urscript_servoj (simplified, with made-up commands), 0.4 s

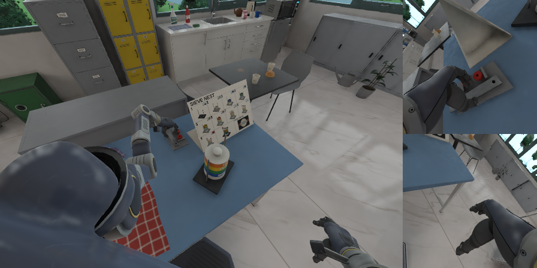R joints 60 -19 -28 126 13 -79 -35, 353 -266 902, 0 1 -100, 100 0 0, 96, tips 15 -12 123, 21 102 125, 4 107 125, -12 107 122, -28 105 102. L joints 45 44 0 43 36 -77 -77, 525 500 841, 0 0 -100, -89 45 0, 33, tips 15 -23 124, 23 -71 125, 6 -71 125, -10 -40 66, -21 -39 59. Torso joints 651. Base. Head 30 48. Camera 101 41 1511, 58 33 -75, 50 -87 0
right: servoj([1.0459, -0.3256, -0.4867, 2.1960, 0.2207, -1.3729, -0.6088])
right: rq_move(0)
right: set_thumb([0.015, -0.012, 0.123])
right: set_index([0.021, 0.102, 0.125])
right: set_middle([0.004, 0.107, 0.125])
right: set_ring([-0.012, 0.107, 0.122])
right: set_little([-0.028, 0.105, 0.102])
left: servoj([0.7938, 0.7762, -0.0009, 0.7455, 0.6307, -1.3451, -1.3462])
left: rq_move(167)
left: set_thumb([0.015, -0.023, 0.124])
left: set_index([0.023, -0.071, 0.125])
left: set_middle([0.006, -0.071, 0.125])
left: set_ring([-0.010, -0.040, 0.066])
left: set_little([-0.021, -0.039, 0.059])
set_torso([0.651])
set_base([0.000, 0.000, 0.0000])
set_head([0.5220, 0.8393])

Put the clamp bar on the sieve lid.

right: set_index([0.021, 0.106, 0.123])
right: set_little([-0.028, 0.105, 0.101])
left: servoj([0.7929, 0.7787, 0.0034, 0.6830, 0.6371, -1.2974, -1.3848])
left: rq_move(163)
left: set_thumb([0.015, -0.022, 0.124])
left: set_index([0.023, -0.072, 0.125])
left: set_ring([-0.010, -0.040, 0.067])
set_base([0.000, 0.000, 0.0001])
